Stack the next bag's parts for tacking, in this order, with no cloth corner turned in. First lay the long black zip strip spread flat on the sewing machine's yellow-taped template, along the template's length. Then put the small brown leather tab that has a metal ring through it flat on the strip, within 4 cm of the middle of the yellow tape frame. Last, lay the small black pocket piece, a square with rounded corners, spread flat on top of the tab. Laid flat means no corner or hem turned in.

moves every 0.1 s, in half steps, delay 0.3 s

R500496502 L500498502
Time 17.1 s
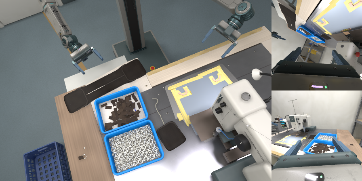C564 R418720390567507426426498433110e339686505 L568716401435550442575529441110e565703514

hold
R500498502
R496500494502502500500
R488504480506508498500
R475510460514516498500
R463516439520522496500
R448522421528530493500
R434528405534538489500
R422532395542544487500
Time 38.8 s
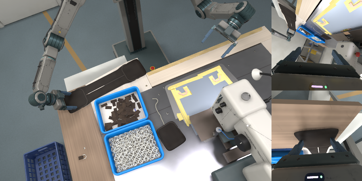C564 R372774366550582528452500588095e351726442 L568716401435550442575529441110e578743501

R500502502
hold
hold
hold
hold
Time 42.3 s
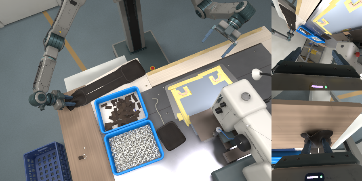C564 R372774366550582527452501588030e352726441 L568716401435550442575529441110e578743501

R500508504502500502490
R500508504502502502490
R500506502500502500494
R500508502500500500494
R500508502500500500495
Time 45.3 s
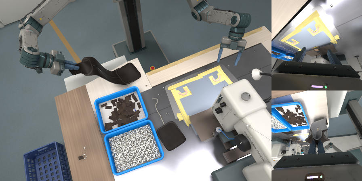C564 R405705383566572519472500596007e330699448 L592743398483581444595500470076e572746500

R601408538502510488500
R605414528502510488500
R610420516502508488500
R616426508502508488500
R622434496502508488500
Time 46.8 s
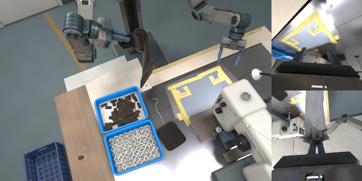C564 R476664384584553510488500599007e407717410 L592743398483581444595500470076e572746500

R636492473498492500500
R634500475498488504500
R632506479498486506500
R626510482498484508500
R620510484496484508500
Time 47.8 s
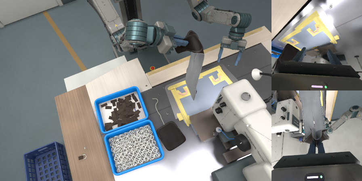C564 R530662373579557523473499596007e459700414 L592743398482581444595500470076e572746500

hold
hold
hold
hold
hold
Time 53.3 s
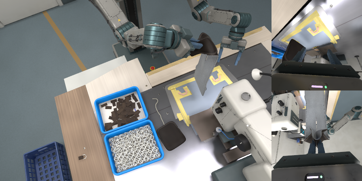C564 R541664370577559526468500595007e466692415 L592742398482581444595500470076e572746500

R498508500
R496522496498498502500
R490544488498498506500
R482564478496498508500
R463580467496500510500 L496498500
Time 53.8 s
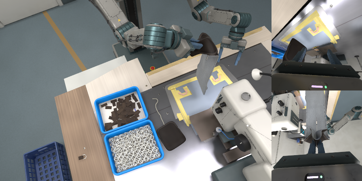C564 R541665370576559526468500595007e466692415 L592742398482581444595500470076e572746500

R447590455494500510500 L490498498
R429590447496500510500 L474502490
R419588444496500510500 L456508481
R411584444 L429516467
R411580448498500506500 L407522458
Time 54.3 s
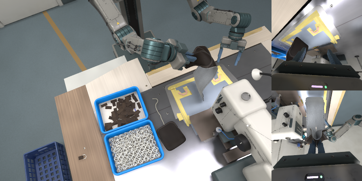C564 R535680364572564525468500595007e463698415 L591743397482581444595500470076e572746499

R411578450498500506500 L389526450
R411576452 L381528446
R411576452498500504500 L377530444
R413578454498500504500 L377530444500498500500
R415574454498498506500 L379530444
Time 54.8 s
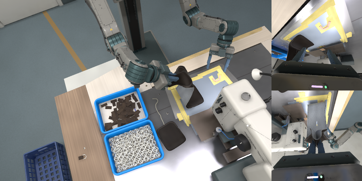C564 R518697353569569523468500595007e451705412 L575747390482581444595500470076e558749493

R421572457 L385528448
R429562461498500504500 L401524456
R443550469498500504500 L419518464
R464530483 L448510477
R482514494498500502500
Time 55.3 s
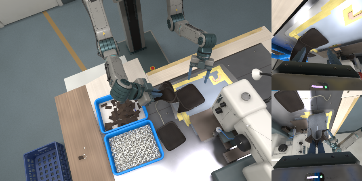C564 R500713343567571523467500594007e439709410 L550754378483581444596500471076e533750485

hold
hold
hold
hold
R500496502
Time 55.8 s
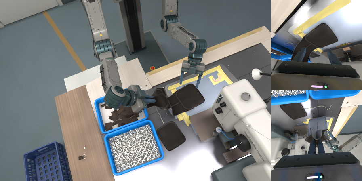C564 R494719339566572523467500595007e434711409 L542756374483581444596500471076e523749483

hold
L504498504
hold
hold
hold
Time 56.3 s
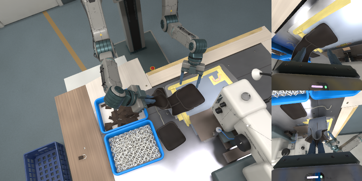C564 R494719339566572522468500595007e434710409 L542756374483581444596500471076e523749483

hold
hold
L504508496
L508522486500500500496
L514542474
L519556464500502500494
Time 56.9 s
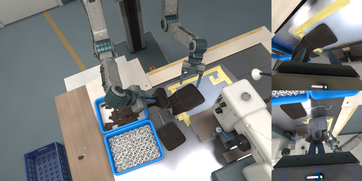C564 R494719339566572522468500595007e434710409 L542756374483581444596500471076e523749483

L519562464
L517558470
L512548482
L506536492
L500526498
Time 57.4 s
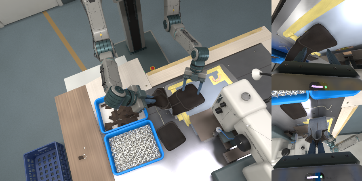C564 R494719339566572522468500595007e434710409 L545766368482581444595500470070e527748481

L500522502
L500514502
hold
hold
hold
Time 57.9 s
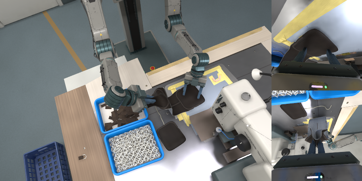C564 R494719339566572522468500595007e434710409 L546774366482581444595500470070e528748481

hold
R506502502 L508506504
R510508504 L518504508
R518520508500500502500 L536504513
R526532510498500504500 L554506517500502498500
R534542511498500506500 L572506523
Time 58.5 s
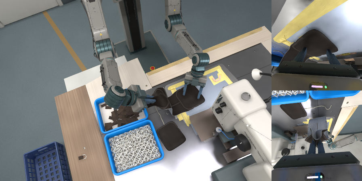C564 R494719339566572522468500595007e434710409 L546774366482581444595501470070e529748481

R540548513498500506500 L587506526502504498500
R542552513498500506500 L595504530
R544554515498500506500 L597502530502504498500
R544556515496500506500 L595502532
R544556515496500506500 L595502532500504500500
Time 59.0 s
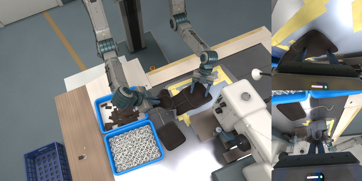C564 R500727341564574522468500595007e438713411 L559774369481581444595500469070e537748483

R544556515496500506500 L597502530500504500500
R542556513498500506500 L597502530
R544556515498500506500 L597502530
R542558513498500508500 L597504530502504498500
R544556515 L597504530
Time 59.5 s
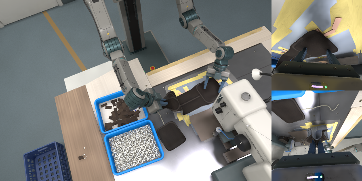C564 R509739343560577520468500595007e444716415 L578774375480581444594500466070e552747487

R542556513496500506500 L597504530
R538556513496500506500 L593504530500502500500
R534556511498500506500 L587504528500504500500
R526556510 L574504525
R520554508498500504500 L564504523
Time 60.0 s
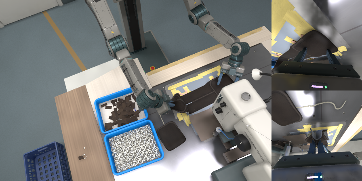C564 R519752346557580519468500595007e450716418 L597774380479581445593500464070e566743490

R512554504 L554510521
R506552502 L542508515502500500500
R500544502 L532504511
R496534502500500500523 L522504510
R494522502 L514504508
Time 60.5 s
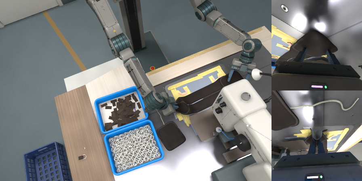C564 R524764347554582519468500595007e454715419 L611774384478581445593500462070e576738491

R494510500500500500540 L508504506
R492502500500500500540
R490498498500500500540
R492498500500500500540
R494500500500500500540
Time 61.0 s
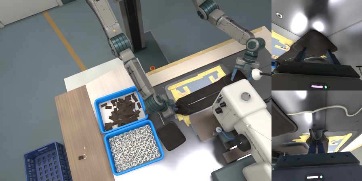C564 R523770347554582519468500595007e454714418 L615774385478581445593500462070e578736491

R496506502500500500526
R496514502
R496520502
R496522502
R496516502
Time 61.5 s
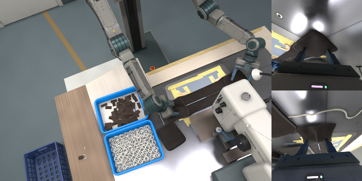C564 R522770346554582519468500595056e453714418 L615774385478581445593500462070e578736491

R496512502500500500513
R496506502
R496506502500500500512
R494506502
hold
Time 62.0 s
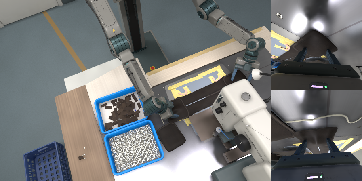C564 R521774346554582518468500595069e453712417 L615774385478581445593500462070e578736491

hold
hold
R494490504 L502492502
R492476504 L502478504
R492460504 L502456510
R492446504 L498436518
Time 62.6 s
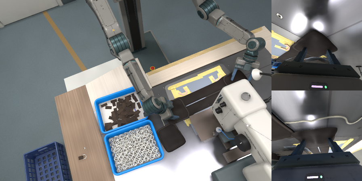C564 R521774346555582518468501595080e453711416 L615774385478580445593500462070e578736491

R488440506 L497420532
R488442506 L495412546498500500500
R492456504 L493410562496500502500
L489414574
L488422580494500504500
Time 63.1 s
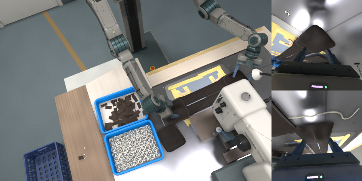C564 R520767346554582518468500595081e452716418 L616766387479581445593499462070e580736494

L488428580
L487436572494500502500
R496498502500502500500 L489448560496500502500
R496498502 L491466540
hold
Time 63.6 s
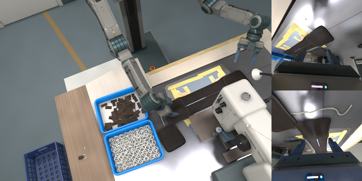C564 R519762346554582519468500595081e452717419 L614749402478579443593499463070e587739507

hold
hold
L498496502
hold
hold
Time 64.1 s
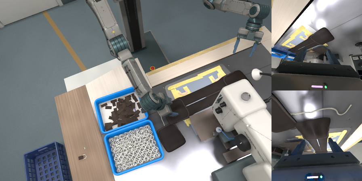C564 R519762346554582518469500595081e451717419 L613742409477578441593499463070e591739515

hold
R498496504 L496496500
hold
hold
hold
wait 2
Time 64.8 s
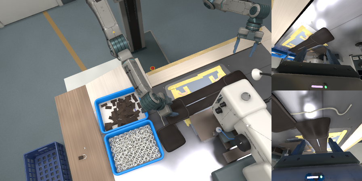C564 R519762346554582518469500595081e451717419 L613742410477578441593500463070e591739515

hold
Re502502494 Le502508494
Re502508494 L496494502e502512492
Re502514494 Le504516490
R498494502e502516494 Le506516488
Re502518494 Le506518488
Re502522494 Le506522486
Re502524494 Le508524484
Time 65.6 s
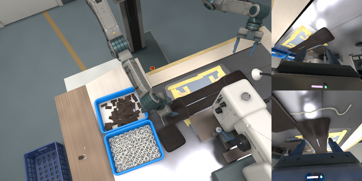C564 R519762346554582518469500595081e452719419 L613742410477578441593500463070e591741515

Re502528492 Le508526482
Re504530492 Le510528480
Re504532492 Le510530480
Re504532490 Le510530478
Re504532490 Le510530478
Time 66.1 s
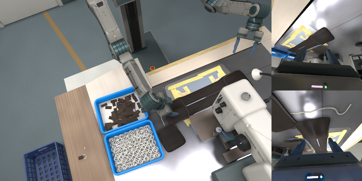C564 R519762346554582518469500595081e452726419 L613742410477578441593500463070e593745513

Re504530490 Le510530476
Re504530490 Le510530476
Re504530488 Le510530476
Re504530488 Le510530474
Re504528488 Le508530474
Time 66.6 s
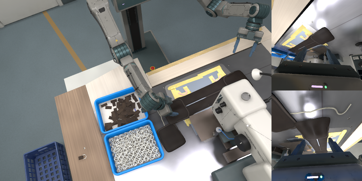C564 R519762346554582518469500595081e452734418 L613742410477578441593500463070e595751509

Re504526488 Le508528474
Re504526488 Le508526474
Re504526488 Le508526474
Re504524488 Le506526474
Re504522488 Le506526474
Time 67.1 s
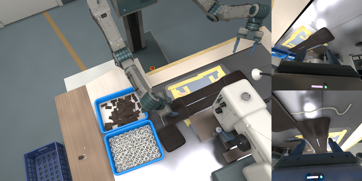C564 R519762346554582518469500595081e453741416 L613742410477578441593500463070e597757505

Re504522488 Le506524474
Re504522488 Le506524474
Re504520488 Le503524472
Re504520488 Le503524472
Re504520488 Le503524472
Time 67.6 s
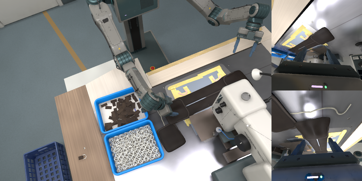C564 R519762346554582518469500595081e454747414 L613742410477578441593500463070e599762501

Re504520488 Le503522472
Re504518488 Le502520474
R496498500e502514490 L498498500e502518476
Re502510492 Le500514480
Re502508494 Le500512484
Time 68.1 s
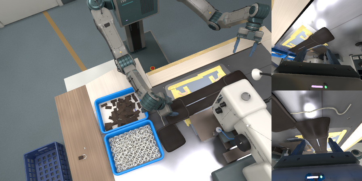C564 R519762346554582518469500595081e455752412 L613742410477578441593500463070e600767496

R498498502e502506494 Le500510486
Re502504496
L498498502
Re500500498 Le498506494
hold
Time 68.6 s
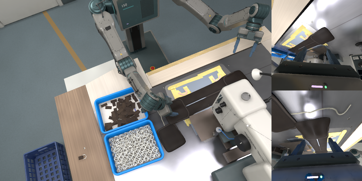C564 R519762346554582518469500595081e455755411 L613742409477578441593500463070e601770492

hold
hold
hold
R488494494500504500500
R476492484500512500497
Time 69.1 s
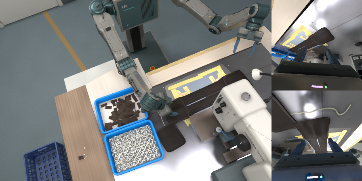C564 R519762346554582518469500595081e455756410 L613742410477578441593500463070e601770491

R455484465500524500500
R435480447498536502500
R415474428498550502500
R400468418498558502500
R390468412500564502494
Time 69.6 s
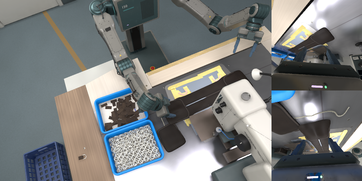C564 R515760343555582514477500597081e453757410 L613742410477578441593500463070e601770491

R386470412500566502492
R382476416500566502500
R381482422498568502497
R379488428498570500500
R379494434498572498497
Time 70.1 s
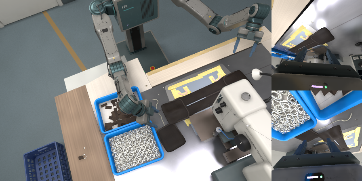C564 R495755326554583490519500598070e442756405 L613742410477578441593500463070e601770491

R377496436498572498500
R377496438498572498497
R377496440498570498500
R377498440498572500500
R377498440498572500500
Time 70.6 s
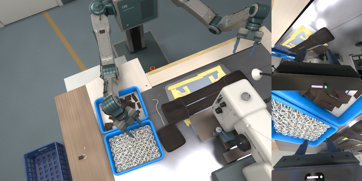C564 R470753311543583464564500577061e429759403 L613742409477578441593500463070e601771491

R377498440498572500495
R375498442498572500500
R375500446496572500497
R377504452496572500500
R379510458494572500497
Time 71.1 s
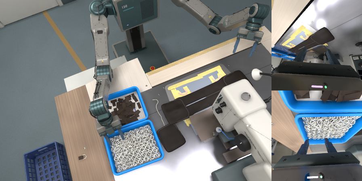C564 R444753298520582447594500535056e421759402 L613742409477578441593500463070e601771491

R379516464494572500500
R379520470492570502500
R383520472492568502500
R390520476492566504497
R402518482494560504500
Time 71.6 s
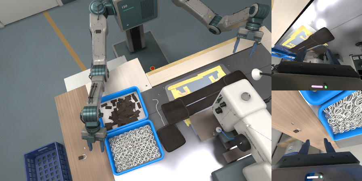C564 R419756289491581442599500484050e415755400 L613742409477578441593500463070e601771491

R420516488494548504500
R450508493496530502500
hold
hold
R498498502500502500500
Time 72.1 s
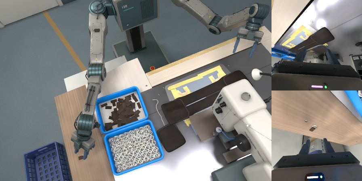C564 R398760284465578448583500445047e413748399 L613742409477578441593500463070e601771491

R500498502
hold
hold
R494510502500508500500
R488524502500516500497
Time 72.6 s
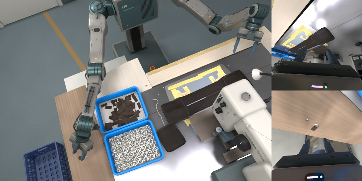C564 R396761284463578449581500441047e413746398 L613742409477578441593500463070e601771491

R482542502500526500500
R480554502500530500500
R484552504500524500500
R490544504500514500500
R494532504
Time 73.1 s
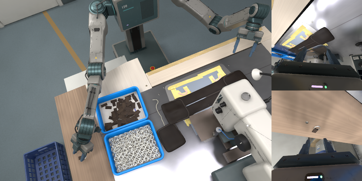C564 R394765284458578453575500434044e413744398 L613742409477578441593500463070e601771491

R496526504
R498516506
hold
hold
R498496504498500500479
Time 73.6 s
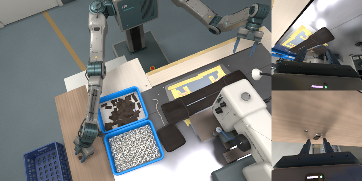C564 R393774283454578457569500427044e415741397 L613742409477578441593500463070e601771491

hold
hold
hold
hold
R500498506
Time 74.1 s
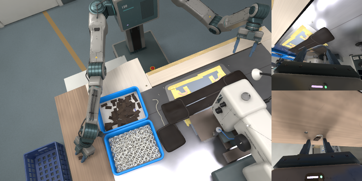C564 R393775284454577456569500427044e414743398 L613742409477578441593500463070e601771491

R500498506500500500492
hold
hold
hold
hold
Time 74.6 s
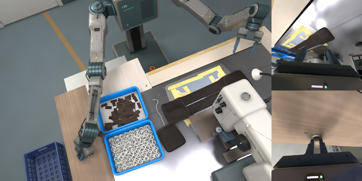C564 R393775284454577456569500427018e414743398 L613742409477578441593500463070e601771491

hold
R500498506
hold
hold
R500498504
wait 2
